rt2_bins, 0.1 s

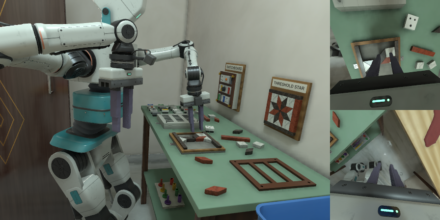R 300 -331 180, 0 0 -100, -25 -97 0, 33. L 458 119 58, 14 8 -99, 83 54 16, 33. Base. Camera 594 -890 392, -27 93 -25, 95 30 6

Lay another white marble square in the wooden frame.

0 128 128 128 128 128 128 189 129 144 130 126 129 142 161 128 128 128
